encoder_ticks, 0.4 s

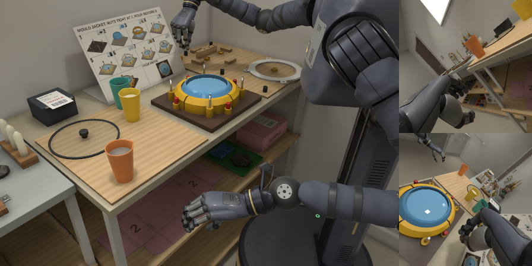R joints 46 53 -21 90 90 -93 -45, 531 -330 977, 0 -1 -100, 39 92 -1, 0, tips 14 41 124, 24 51 126, 6 53 124, -10 41 60, -22 40 55. L joints -45 31 10 128 -19 -24 53, 374 354 781, 50 7 -87, -86 -11 -50, 44, tips 15 -18 124, 21 -76 125, 4 -77 125, -12 -77 121, -27 -78 109. Torso joints 667. Base. Camera 291 866 1396, 13 -82 -56, -99 -15 -1
2566,2652,1804,3074,3074,993,1534,0,14,41,124,24,51,126,6,53,124,-10,41,60,-22,40,55,1537,2397,2157,3504,1829,1772,2650,44,15,-18,124,21,-76,125,4,-77,125,-12,-77,121,-27,-78,109,667,0,0,2048

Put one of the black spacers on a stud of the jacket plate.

2546,2708,1845,3032,3038,1044,1615,29,15,26,124,24,69,126,6,69,125,-10,41,63,-22,39,58,1537,2397,2157,3503,1829,1773,2650,44,15,-18,124,21,-76,125,4,-77,125,-12,-77,121,-27,-79,109,667,0,0,2048
